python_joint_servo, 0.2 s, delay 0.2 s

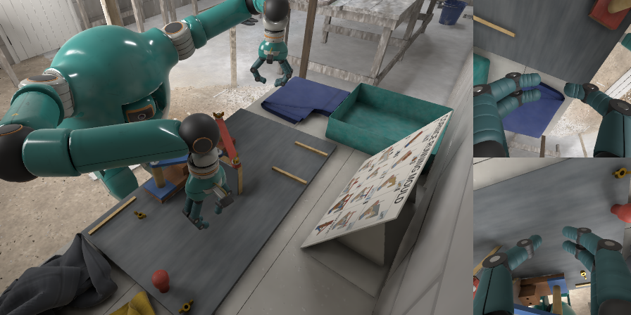R joints 121 63 -83 87 -77 89 -27, 570 -183 135, 0 1 -100, -21 -98 0, 28, tips 0 -23 145, 12 22 146, -12 22 147. L joints 113 96 -65 117 -69 98 -109, 428 305 204, 0 -1 -100, -94 -35 1, 28, tips 0 24 129, 12 -22 131, -12 -22 131. Torso joints 376. Base. Camera 871 -473 686, -45 59 -67, 81 59 -2
right.servo_j([2.110, 1.099, -1.446, 1.526, -1.343, 1.547, -0.478])
right.gripper.move(0.028)
right.move_thumb(0.000, -0.023, 0.145)
right.move_index(0.012, 0.022, 0.146)
right.move_middle(-0.012, 0.022, 0.147)
left.servo_j([1.980, 1.668, -1.130, 2.042, -1.201, 1.711, -1.901])
left.gripper.move(0.028)
left.move_thumb(0.000, 0.024, 0.129)
left.move_index(0.012, -0.022, 0.131)
left.move_middle(-0.012, -0.022, 0.131)
torso.move(0.376)
base.move(0.000, 0.000, 0.000)

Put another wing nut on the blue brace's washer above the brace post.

right.servo_j([2.015, 1.182, -1.436, 1.409, -1.382, 1.532, -1.304])
right.gripper.move(0.029)
right.move_thumb(0.000, -0.024, 0.146)
right.move_index(0.012, 0.022, 0.147)
right.move_middle(-0.012, 0.023, 0.147)
left.servo_j([1.978, 1.668, -1.131, 2.042, -1.203, 1.710, -1.901])
left.gripper.move(0.029)
left.move_thumb(0.000, 0.023, 0.129)
